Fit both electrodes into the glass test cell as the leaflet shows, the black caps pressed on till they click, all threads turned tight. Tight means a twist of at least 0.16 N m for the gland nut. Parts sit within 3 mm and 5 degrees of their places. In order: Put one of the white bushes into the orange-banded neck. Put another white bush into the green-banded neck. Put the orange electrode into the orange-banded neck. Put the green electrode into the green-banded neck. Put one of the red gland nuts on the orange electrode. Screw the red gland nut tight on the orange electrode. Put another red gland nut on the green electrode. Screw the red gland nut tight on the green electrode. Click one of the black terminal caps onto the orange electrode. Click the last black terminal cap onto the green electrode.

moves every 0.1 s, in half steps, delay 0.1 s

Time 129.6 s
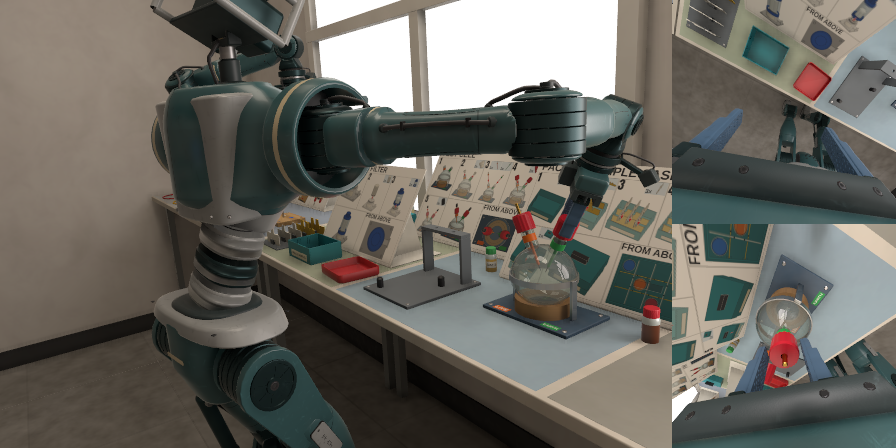C513 R606564488477591536484533407045e568511411 L477519594500600500573500431110e406483605

R502498500526396459500
R500500498524402462500
R500500500515436474500
R500500500506474490500
hold
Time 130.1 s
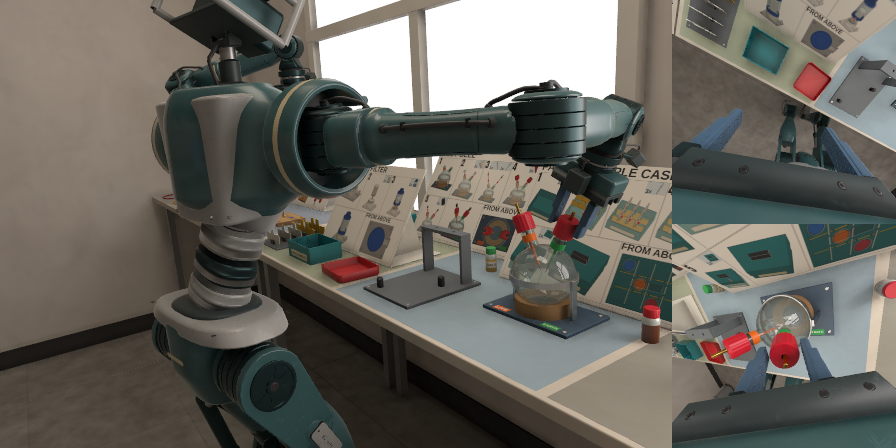C513 R606563488477591536552542426045e568512411 L477519594500600500573500431110e406483605

R500500500500500500460
R500500500500500500460
R500500500500500500460
R498500502500500500463
R498500502498508502500
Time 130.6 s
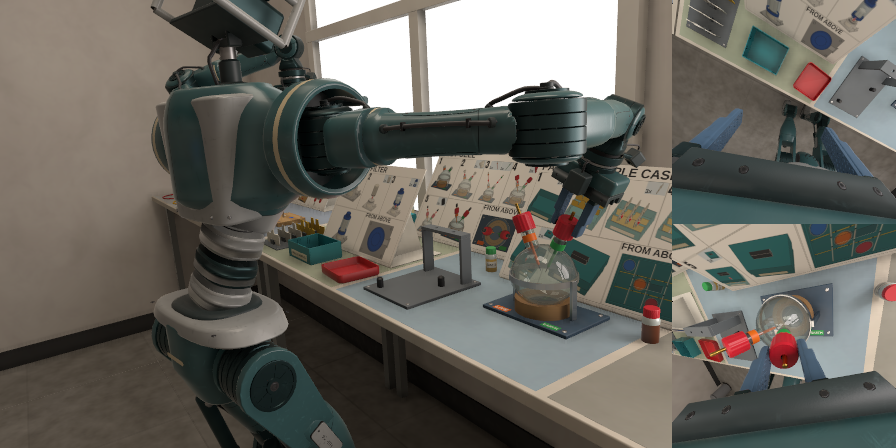C513 R606564487477591536552542426036e568512411 L477519594500600500573500431110e406483605

R498500502489542517500
R498500502480580531500
R498500502476602538500
R498500502474606541500
R498500502472606541500e500492500 Le500500500
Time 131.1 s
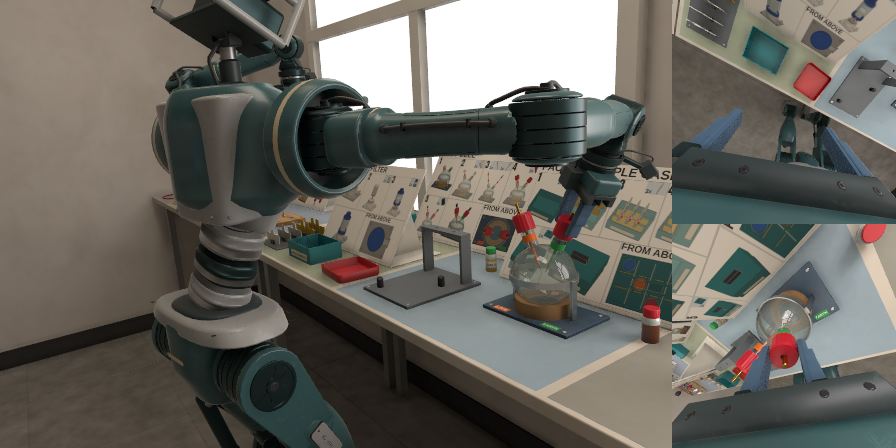C513 R606564487477590536485533407036e568512411 L477519594500600500573500431110e406483605

R498500502472608541500
R498500502472606541500
R498500502474606541500
R498500502474606541500
R498500502473606543500
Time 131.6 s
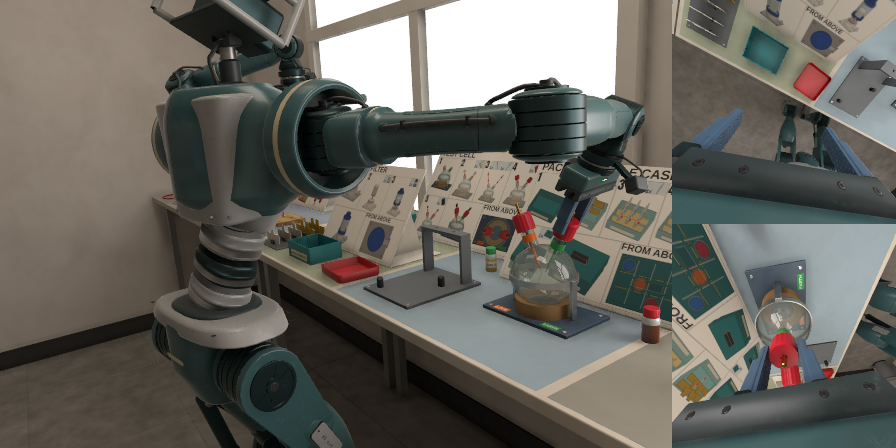C513 R606564487478591536406490467036e568511411 L477519594500600500573500431110e406483605

R498500502473608543500e500494502
R498500502474606541500
R498500500474604541500
R498500502472606541500
R498500502472608541500
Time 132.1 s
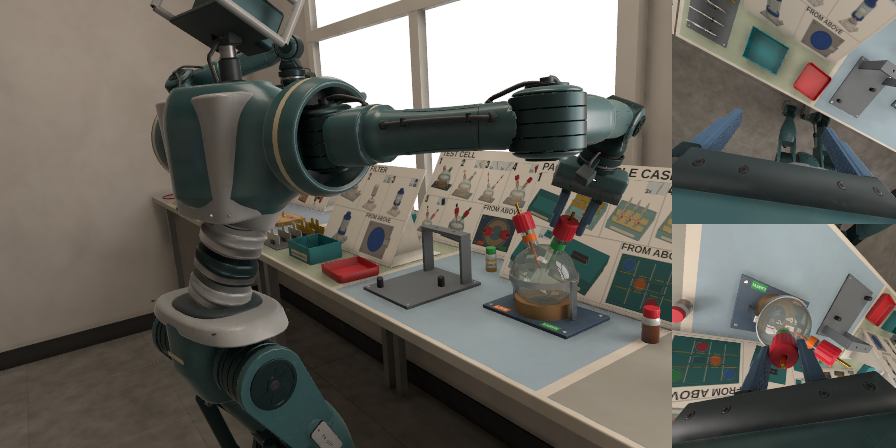C513 R606564487477590536430459558036e568510411 L477519594500600500573500431110e406483605

R498500502472606541500e498492502
R498500502472606541500
R497500503472606541500
R497500503472604541500
R497500503472604541500
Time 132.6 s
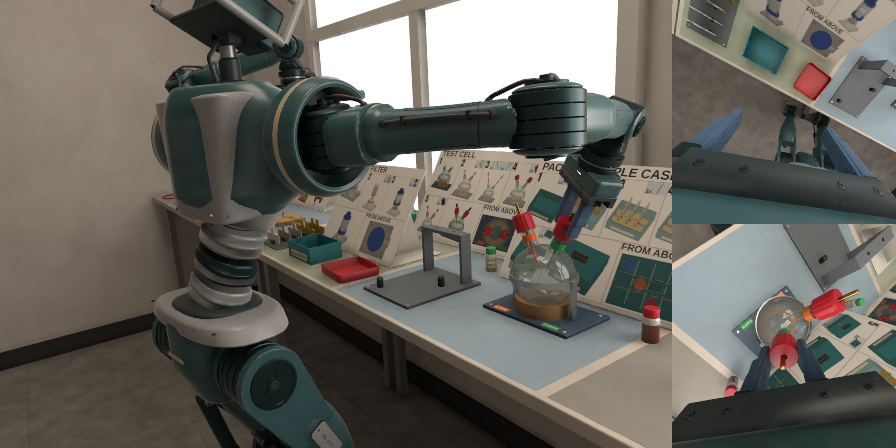C513 R606564487477590537512465593036e568509411 L477519594500600500573500431110e406483605

R497500503472606541500
R497500503472604541500e500490502 Le500500498
R497500503472604541500
R497500503473604543500
R497500503473606543500
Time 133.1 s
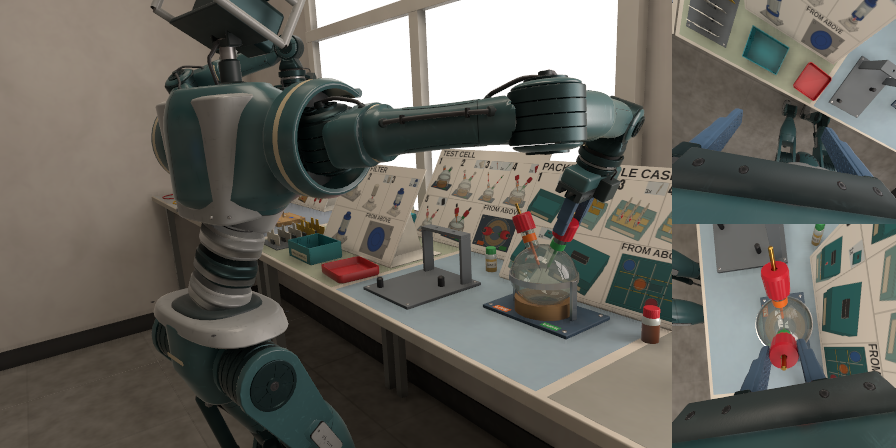C513 R606564487478591536589504545036e568508411 L477519594500600500573500431110e406483605

R497500503473606543500
R497500503473604543500
R497500503476598538500
R497500503483564526500
R497500503494526512500
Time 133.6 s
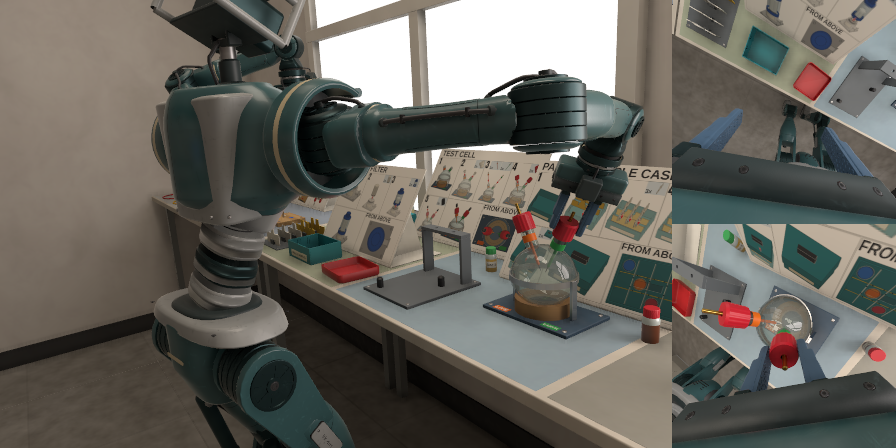C513 R606564487478591536586536463036e569508411 L477519594500600500573500431110e406482605

R497500503498506502500
hold
hold
R497500503500500500510
R497500503500500500509
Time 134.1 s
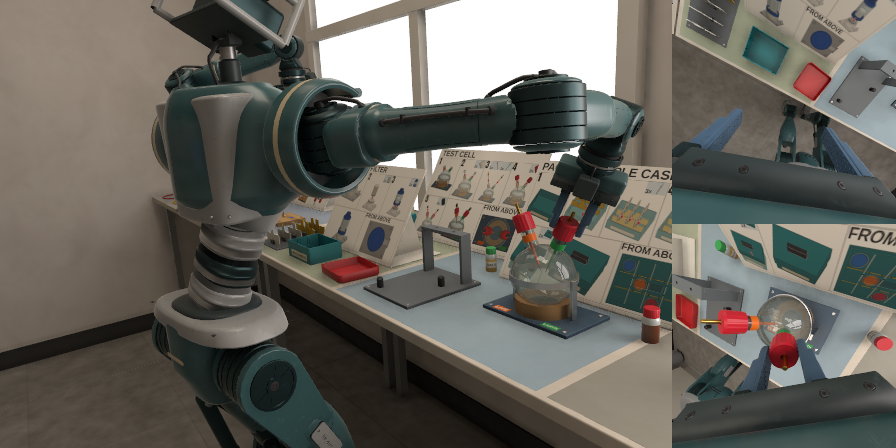C513 R606564488477591536584537460041e569508411 L477519594500600500573500431110e406483605

hold
hold
R502500500502492498500e501490504
R502500500511458483500
R500498500520420469500
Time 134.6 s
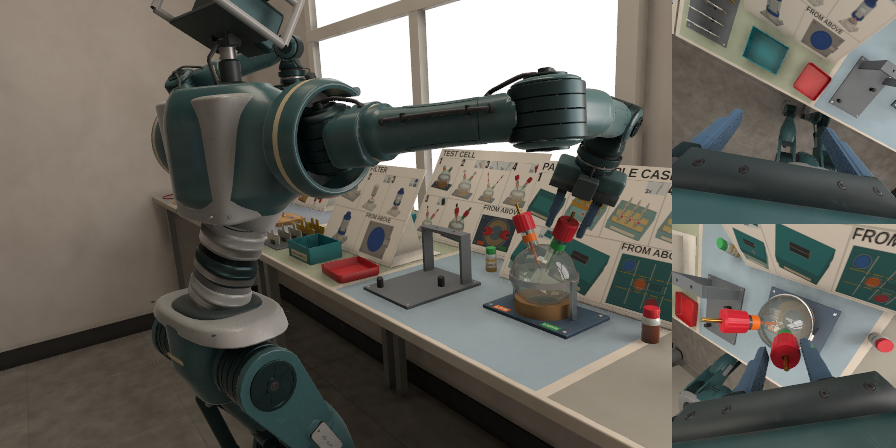C513 R606564488478591536593531479045e569507412 L477519594500600500573500431110e406483605

R500500498524400462500
R500500500526394459500
R502500500526396459500
R500500500526396459500
R500500500526396459500
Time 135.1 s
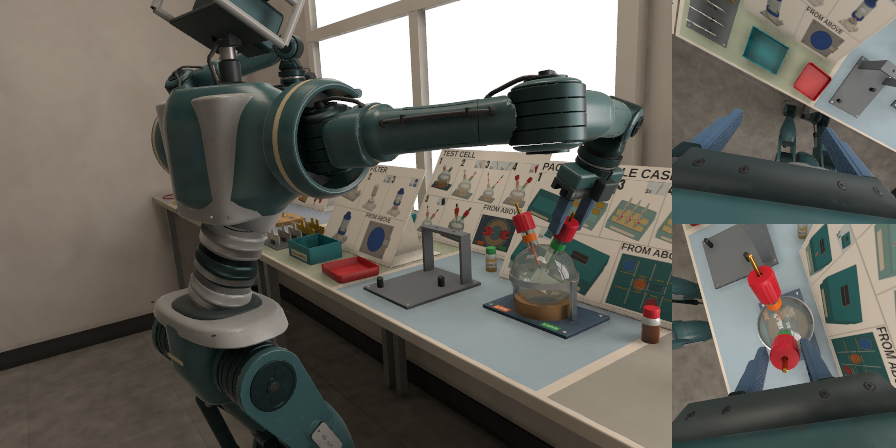C513 R606564488477591536574492567045e569509412 L477519594500600500573500431110e406483605

R500500500525394457500
R500500498526394459500
R500500498526396459500e498498498
R500500500526396459500
R500498502528394459500
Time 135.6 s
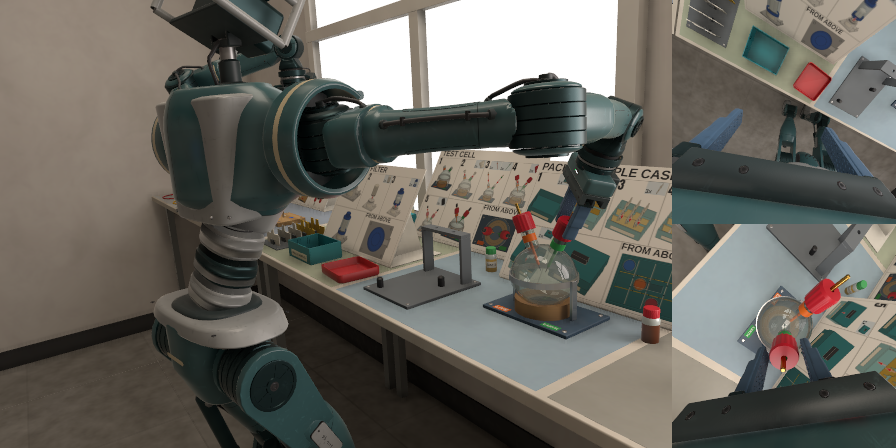C513 R606564488478591536492462592045e569509411 L477519594500600500573500431110e406483605

R500500500526396459500
R502500500526396459500
R500500500526394459500
R500500500526394459500
R500500500525394457500e498498498
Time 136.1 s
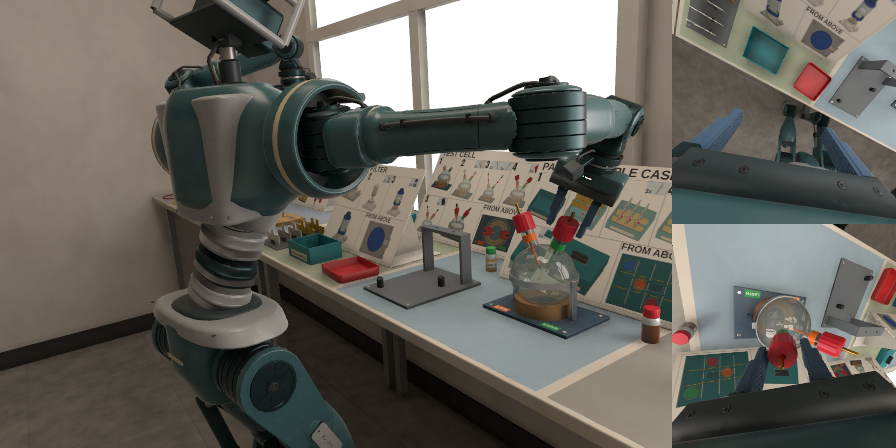C513 R606564488477591536408468524045e569511411 L477519594500600500573500431110e406483605

R500500500526396459500
R500500500526396459500
R500500500526394459500
R500500500526396459500
R500500500526396459500
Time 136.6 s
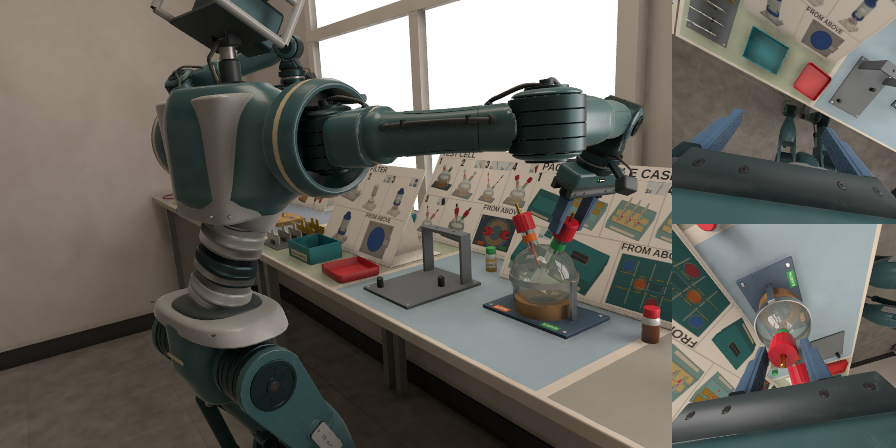C513 R606564488478591536424507435045e569511411 L477519594500600500573500431110e406482605

R500500500526396459500
R500500500526394459500e500496500 Le502500500
R500500500526394459500
R500498500526394459500
R500500500526394459500
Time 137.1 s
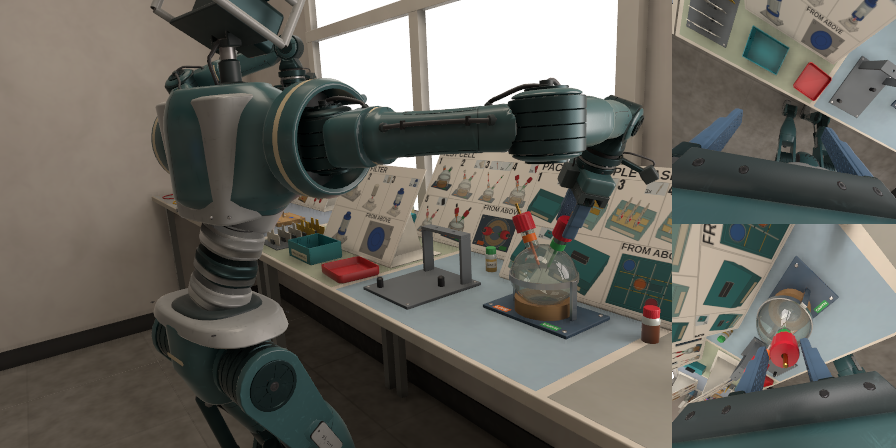C513 R606564488477590536514540409045e568511411 L477519594500600500573500431110e406483605

R500500500524404462500
R500500500515438474500
R500500500506476490500
R500500500
R500500500500500500460
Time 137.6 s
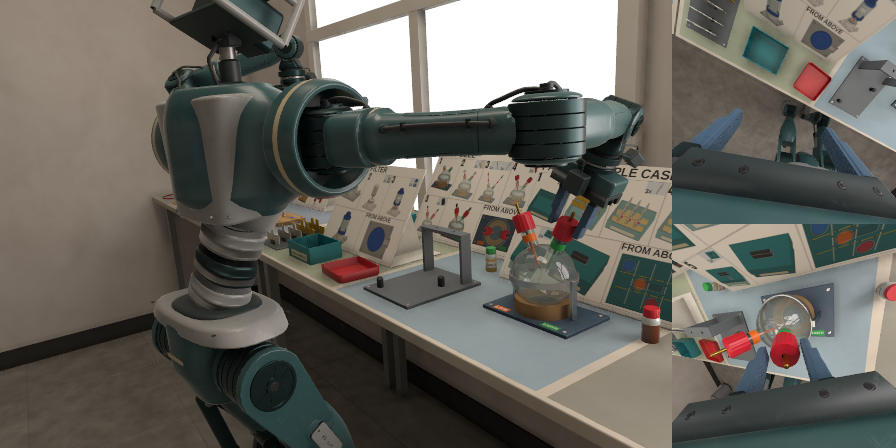C513 R606564488477590536552543426045e568512411 L477519594500600500573500431110e406483605

R500500500498500500460
R500500500500500500460
R498498502500500500463
R500498502498506502500
R498498502489542517500
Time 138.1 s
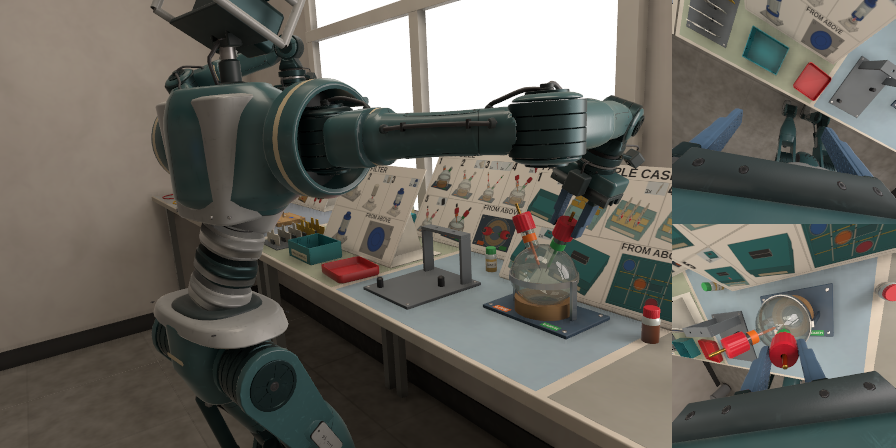C513 R606564487477591536550542425036e568512411 L477519594500600500573500431110e406483605

R498498502480580531500
R498498502476602538500
R498500502474604541500e500492500 Le500500500
R498500502474604541500
R498500500474604541500
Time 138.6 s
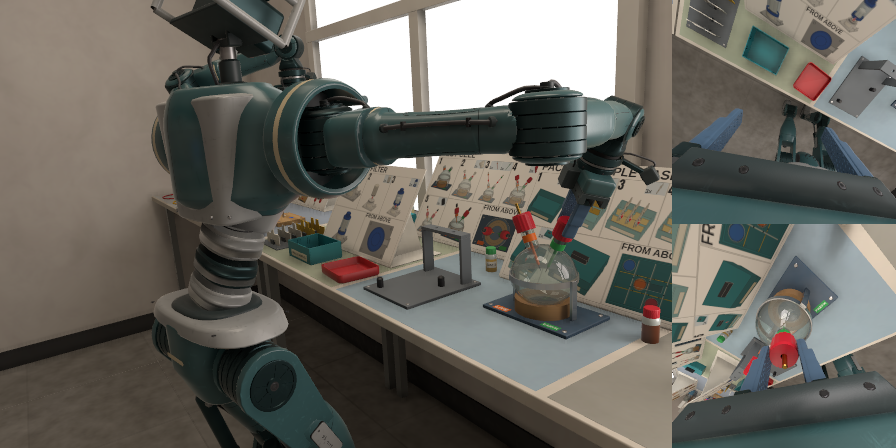C513 R606564488477590536465527410036e568511411 L477519594500600500573500431110e406483605

R498500500472606541500
R498500500472606541500
R498500500472606541500
R498500500472606541500e500492502
R498500500472604541500
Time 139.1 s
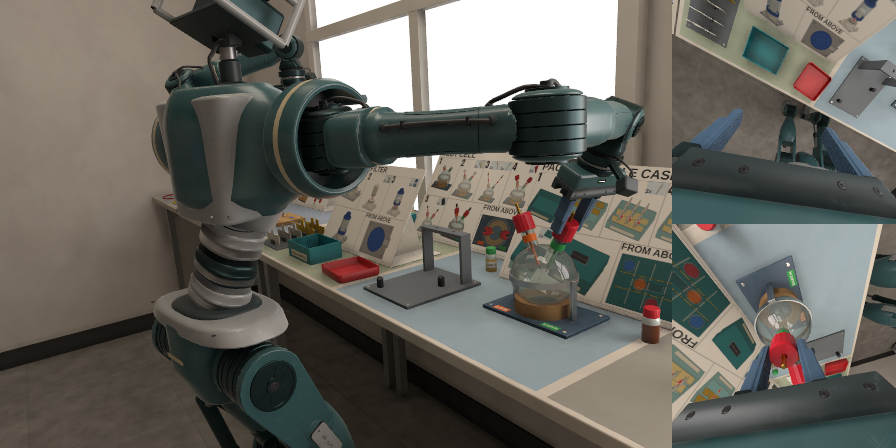C513 R606564488477590536403481486036e568511411 L477519594500600500573500431110e406482605

R498500500474604541500
R498500500474606541500
R498500500472604541500
R498500500472606541500
R498500500472606541500
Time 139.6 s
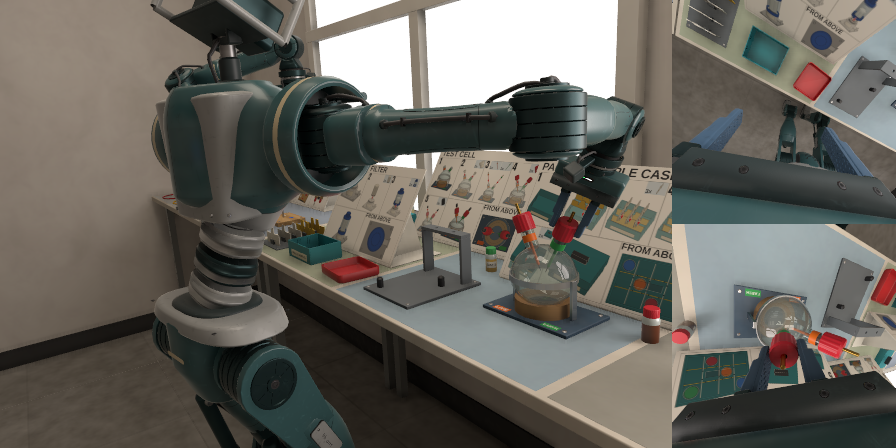C513 R606564488477590536437458565036e569510411 L477519594500600500573500431110e406482605

R496500501472606541500e500490502 Le500500498
R496500501472606541500
R496500501472604541500
R496500501472604541500
R496500501472604541500
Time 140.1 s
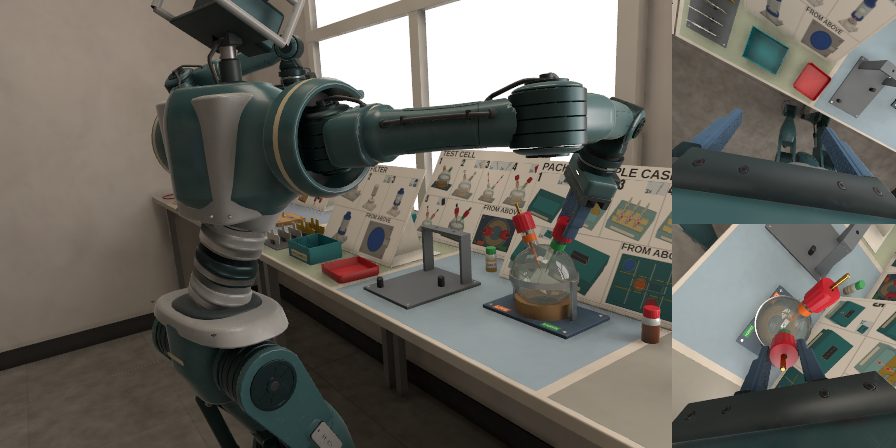C513 R606564488478590537542475587036e568509411 L477519594500600500573500431110e406482605

R497500503472604541500
R497500503472604541500
R497500503472602541500e501490506
R497500503473602543500
R497500503473604543500
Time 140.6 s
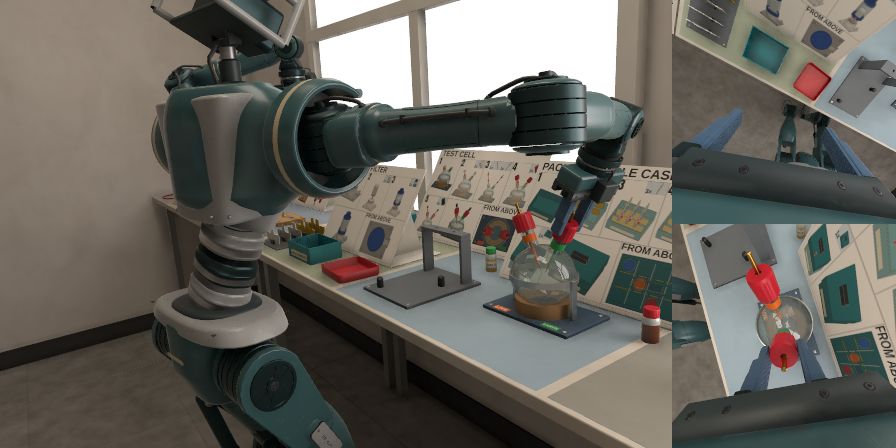C513 R606565488478591536596512527036e568508411 L477519594500600500573500431110e406482605

R497500503473606543500
R497500503476598540500
R497500503485562526500
hold
R498500502498504502500
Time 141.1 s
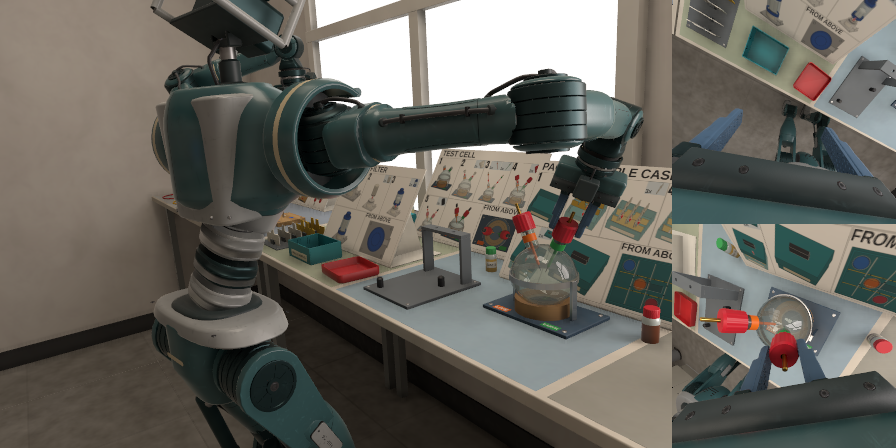C513 R606565488478591536585536461036e568508411 L477519594500600500573500431110e406482605

hold
hold
R498500502500498500510
R498500502500498500509
R498500502
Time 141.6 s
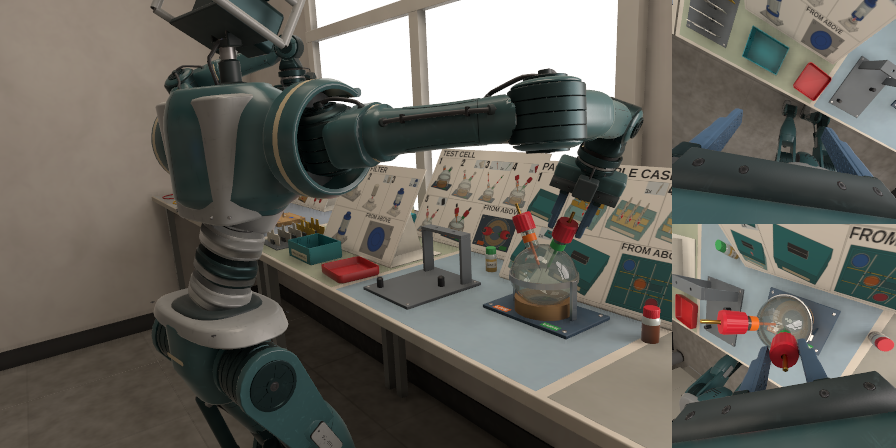C513 R606565488478591536585536461045e569508411 L477519594500600500573500431110e406482605

hold
R500500498502492498500
R500500498511458483500
R500500500520420469500
R500500500524400462500e500498502
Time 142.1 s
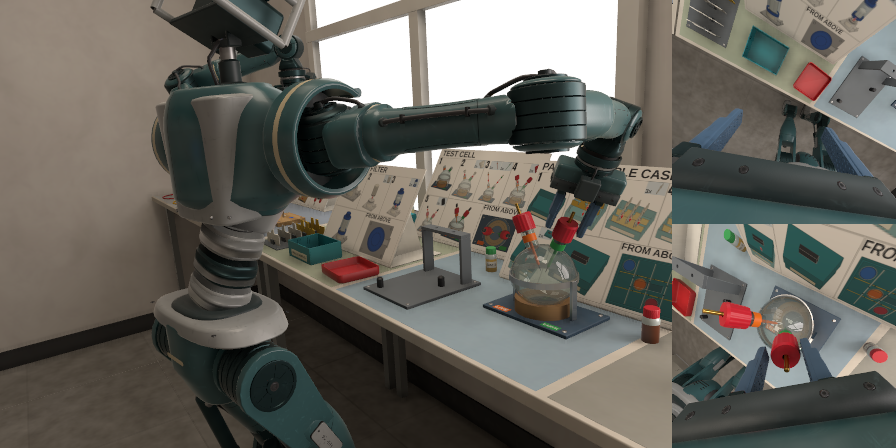C513 R606565488477591536597525499045e569508411 L477519594500600500573500431110e406482605

R502500500526396459500
R502498500526396459500
R500500498526396459500
R500500500525394457500
R500500500525394457500
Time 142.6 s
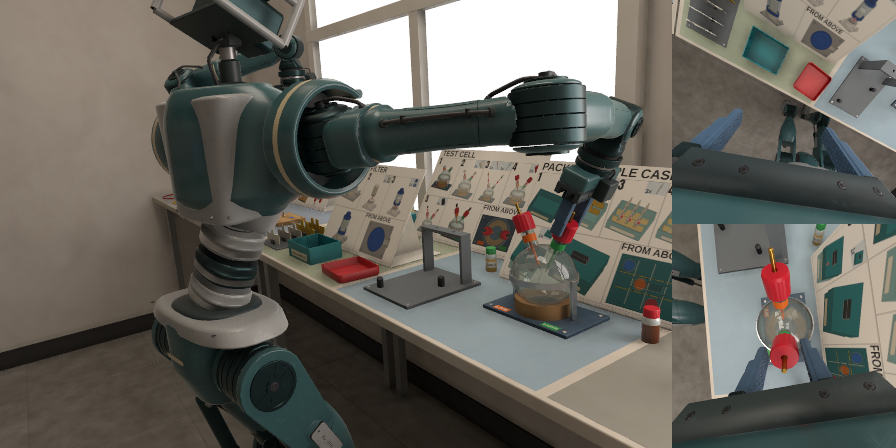C513 R606565488478591536566487574045e569509411 L477519594500600500573500431110e406482605

R500500500526394459500
R500500500526394459500e500498502
R500500500526394459500
R500498500526396459500
R500500500526394459500
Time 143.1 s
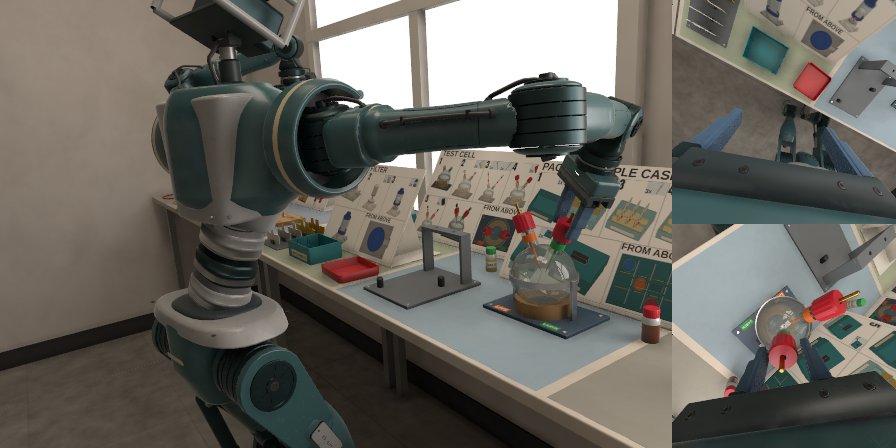C513 R606564488477591536472459587045e569509411 L477519594500600500573500431110e406482605

R500500500526396459500
R500500500526394459500
R500500500528394459500
R500500500528394459500e498498500
R500500500526394459500
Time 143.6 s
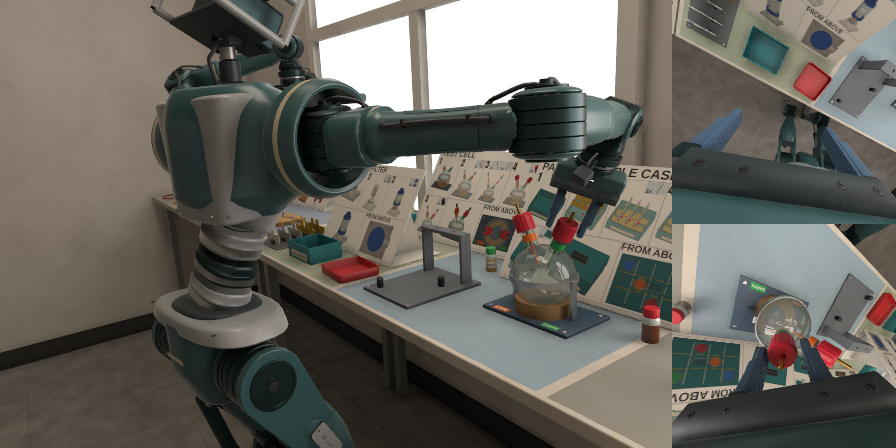C513 R606564488477591536404474505045e569510411 L477519594500600500573500431110e406482605

R500498500525396457500
R500500500526396459500
R502500500526394459500
R500500500526394459500
R500500500526394459500
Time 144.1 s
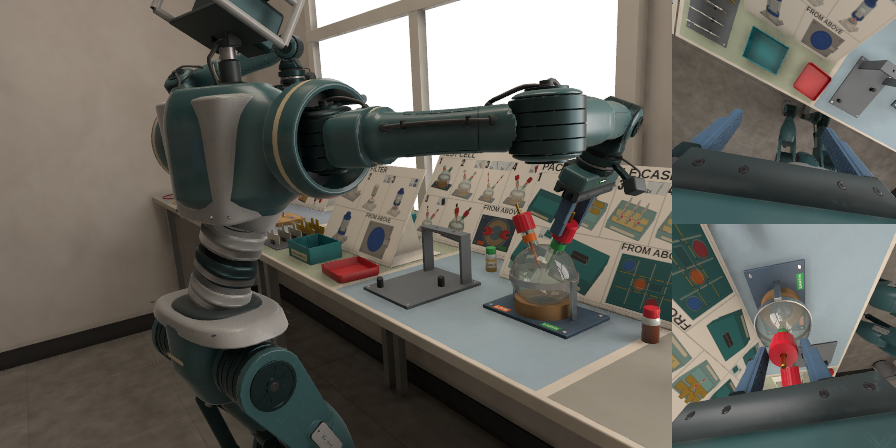C513 R606564488477591536431511428045e569511411 L477519594500600500573500431110e406482605

R500500500526394459500
R500500500526394459500e498498500
R500500500526396459500 Le501506504
R500500500526396459500
R500500500524402462500
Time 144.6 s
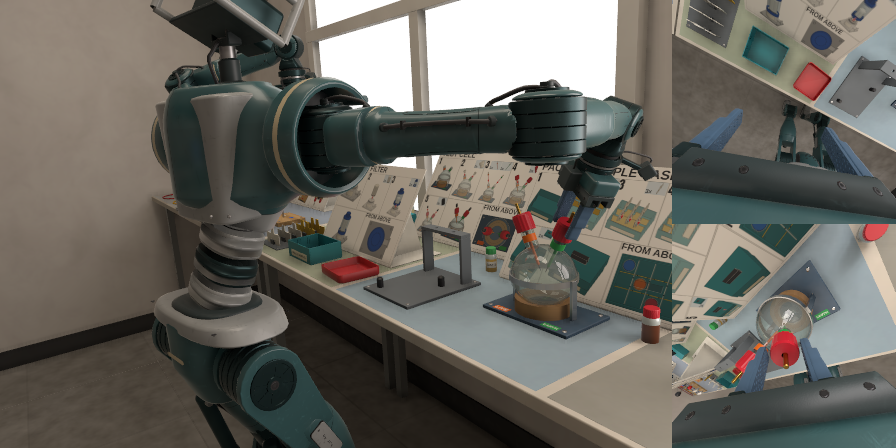C513 R606564488477591536533542416045e569512411 L477519594500600500573500431110e406483605

R500500500515436474500
hold
R500500500
R500500500500500500460
R500500500500500500460
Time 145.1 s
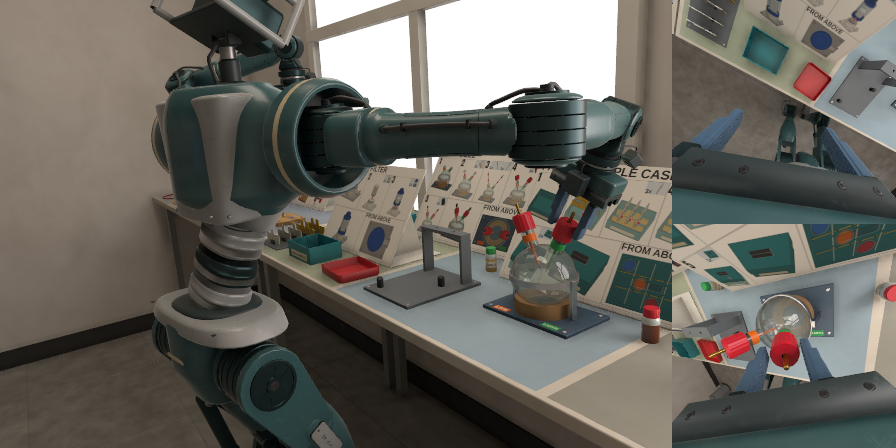C513 R606564488478591536552542426041e569512411 L477519594500600500573500431110e406483605

R500500500500500500460
hold
R498498502499508504500
R498498502491542516500
R498498502482578531500e500492500 Le502500500
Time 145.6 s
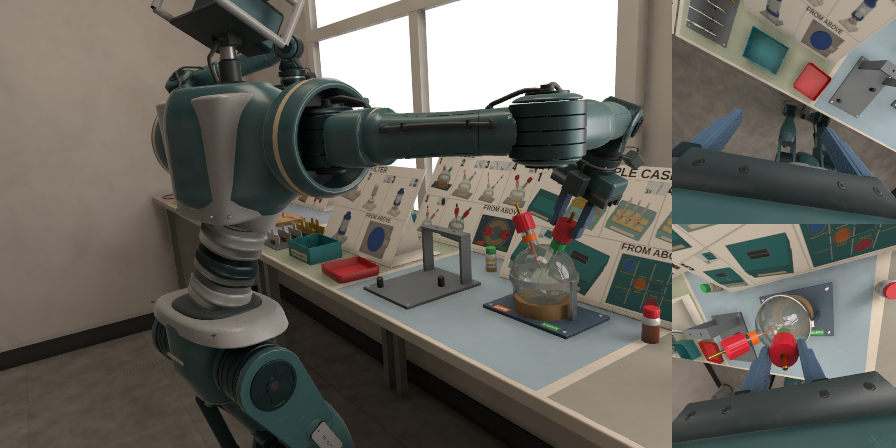C513 R606565488478591535541542419036e568512411 L477519594500600500573500431110e406483605

R498498502478598538500
R498498502476602540500
R498500502476604540500
R498500502474604541500
R498500500474604541500
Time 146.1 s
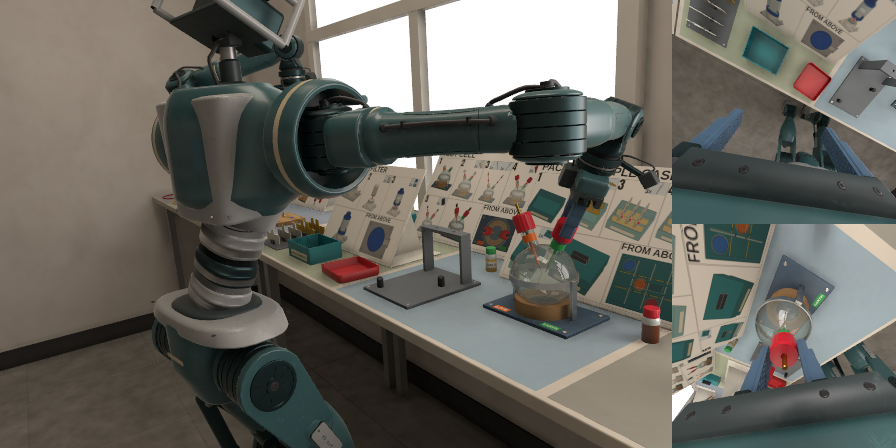C513 R606565488477591536441517421036e569511411 L477519594500600500573500431110e406483605

R498500500476598538500
R498500500485562524500
R498500500494526510500
hold
hold
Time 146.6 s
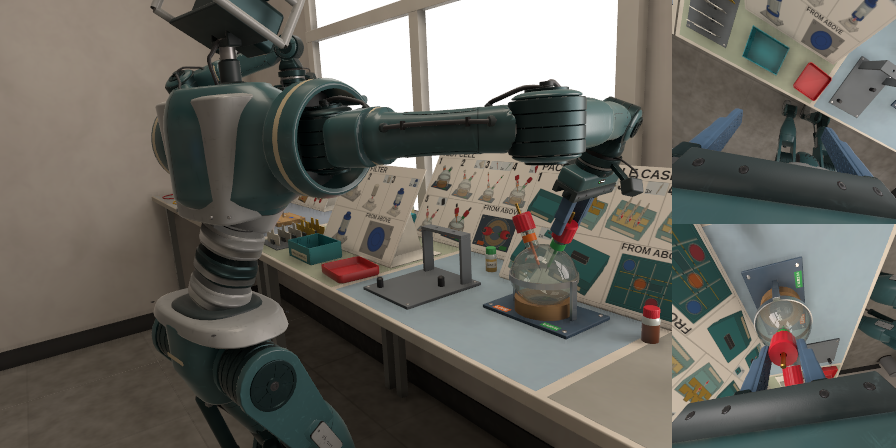C513 R606564488478590536416501446036e568511411 L477519594500600500573500431110e406483605

R500500498492526510500e500492502
R500500498488544517500
R502502498491536514500
R501502496495518507500
hold
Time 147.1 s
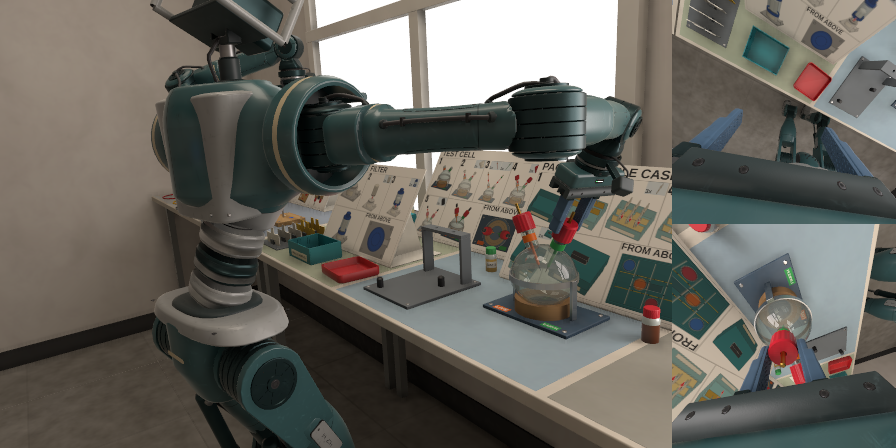C513 R606564488478590536407492464036e569510411 L477519594500600500573500431110e406482606

hold
R499502496498504502512
hold
R502500498498502500500
hold
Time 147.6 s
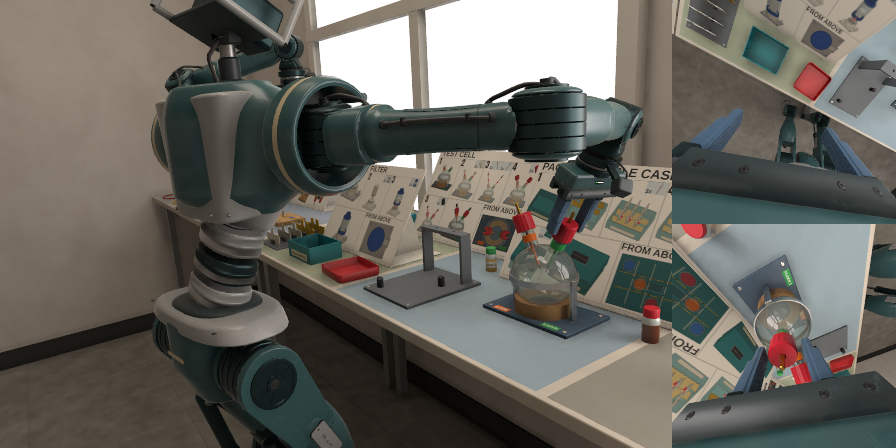C513 R606565488478591536407490466048e568511411 L477519594500600500573500431110e406482606

hold
hold
R503484495
R508464488
R517436476
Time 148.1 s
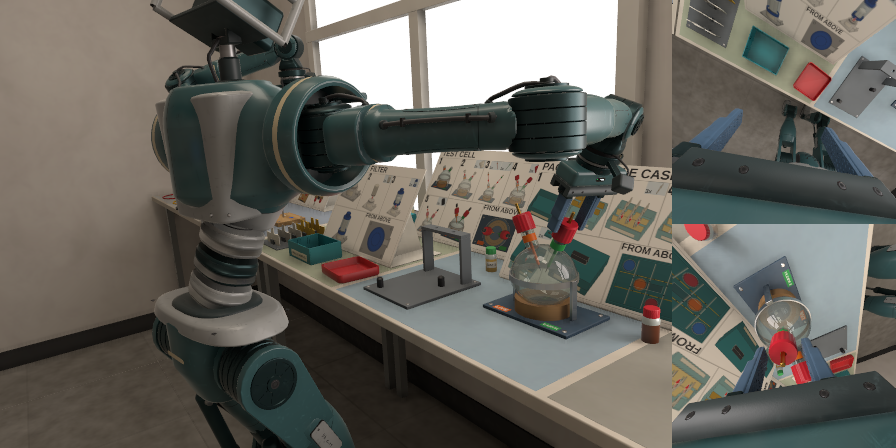C513 R606561487478591536407491466048e568510411 L477519594500600500573500431110e406482605

R521416466
R514402470497494497500
R500402482496486493500
R479432509493476489500
R460468532493470485482
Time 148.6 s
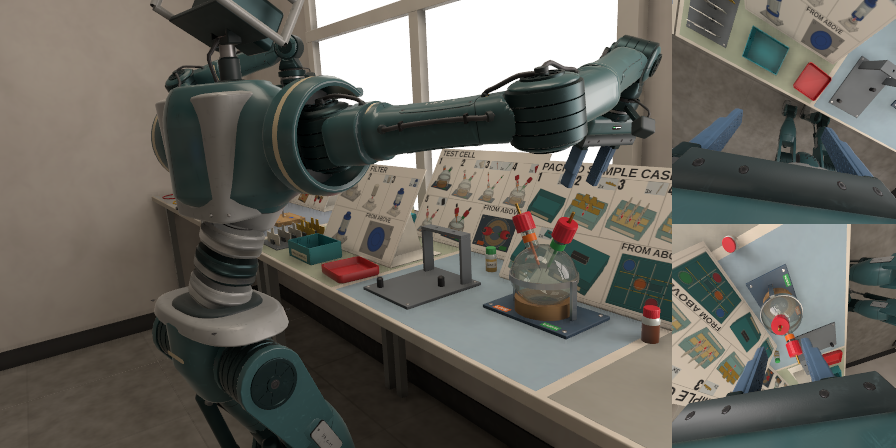C513 R606538483479593530411495455048e568506411 L477519594500600500573500431110e406482606

R446500551490466482500e508488517
R439518557490466482500e508484519
R436528562492464483500e515490529
R437534564492466483500e515492531
R437536564492466483500
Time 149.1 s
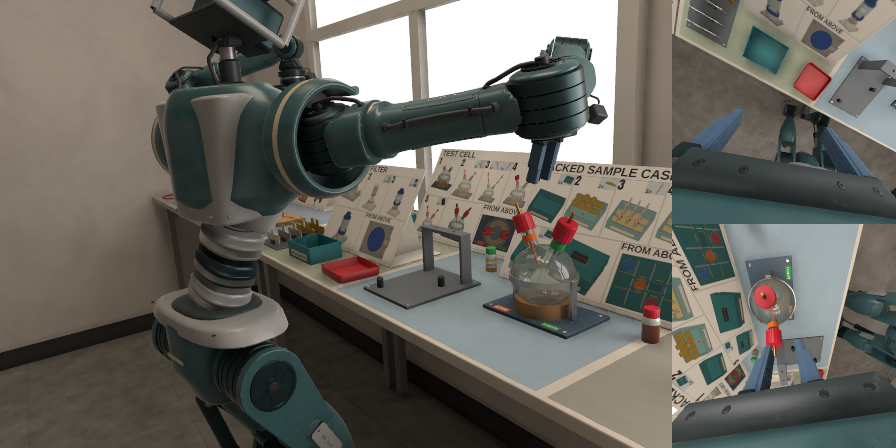C513 R592543496487597518427503432030e571504417 L477519594500600500573500431110e406483605

R437534566492466483500
R437534566492466483500
R437534566492466483500
R437534564492466483500
R437534566492466483500
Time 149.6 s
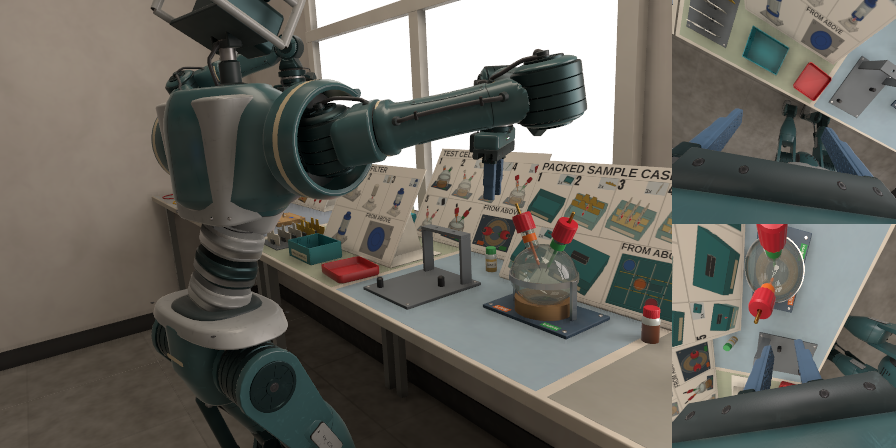C513 R574553514500600507454507411030e577501433 L477519594500600500573500431110e406483605

R437534566492466483500
R439534565492466483500e510490596
R441540565492466483500e504490600
R441546567492466483500
R449562563492468483500
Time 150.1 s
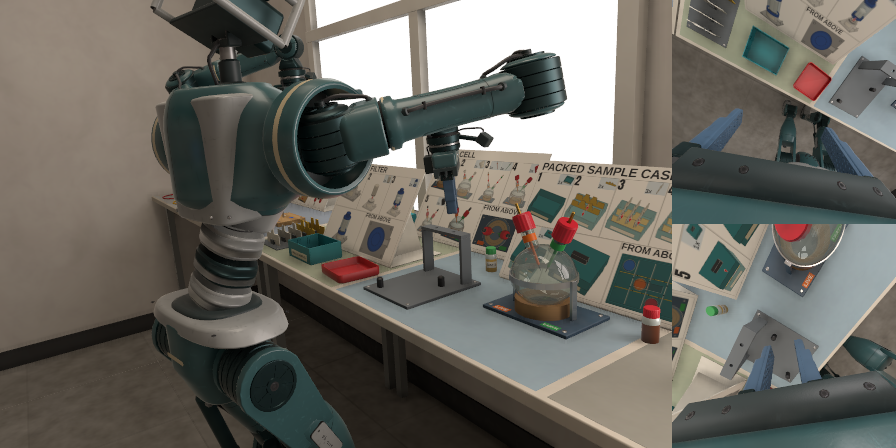C513 R560563530513599502481504402030e578500459 L477519594500600500573500431110e406483605

R456576559494470485500
R470592548495476489500
R486600536496482491500
R503604522499488494500
R511602512499492496500
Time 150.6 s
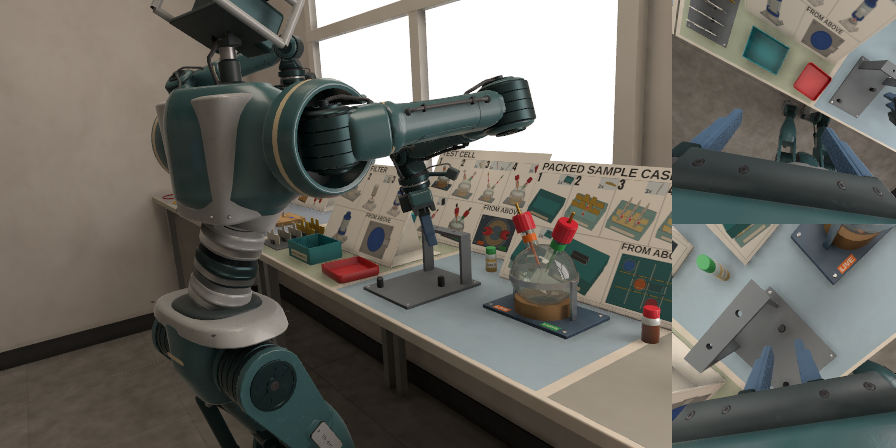C513 R554586541524597500501500400030e575510478 L477519594500600500573500431110e406483605

R515578505
R511552502
R506524501e500506500
hold
hold
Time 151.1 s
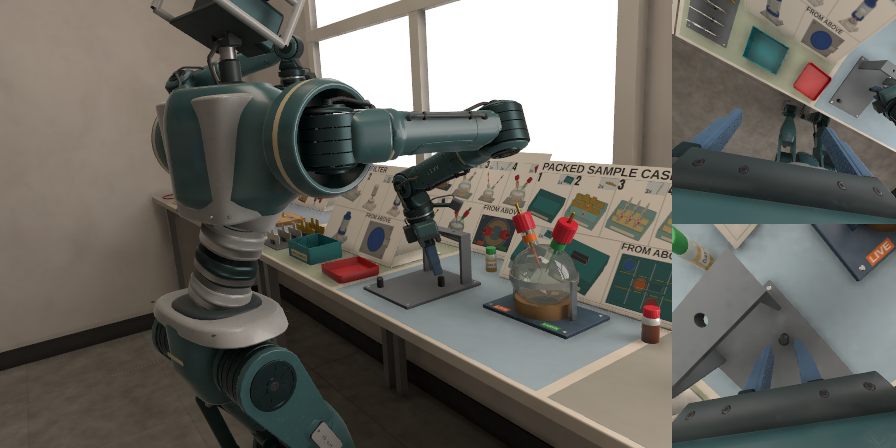C513 R556599542524597501503500400030e574516480 L477519594500600500573500431110e406483605

hold
hold
R506514499
R512528497
R512536497
R510532500
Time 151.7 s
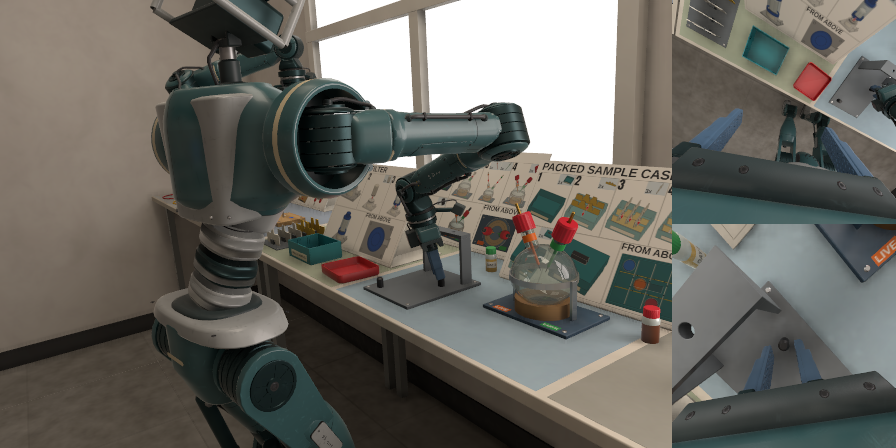C513 R558604542524597501503500400030e574519480 L477519594500600500573500431110e406483605

R504520501
R502508500
hold
R500500500500500500470
hold
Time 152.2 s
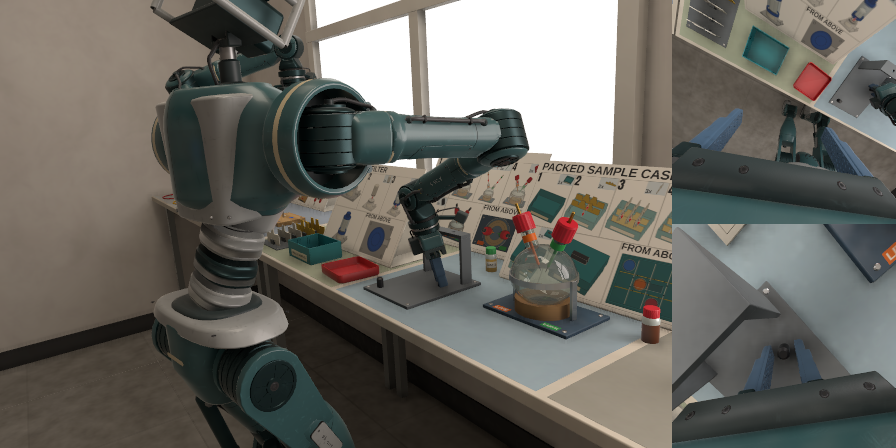C513 R559606542524597501503500400027e574520480 L477519594500600500573500431110e406483605

hold
hold
hold
hold
R496486501
R494468499
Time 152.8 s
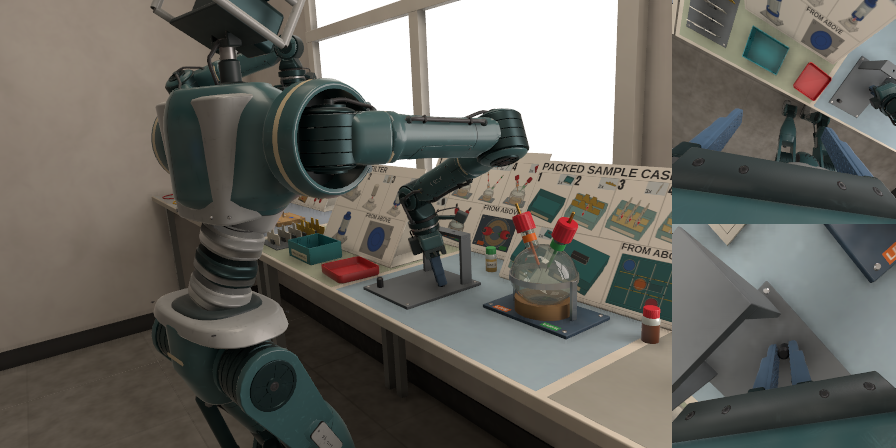C513 R558605542524597501503500400015e574520480 L477519594500600500573500431110e406483605

R491438498
R492416494498500498500
R503404485493500495500
R517404476488500494500
R534408468486502493500
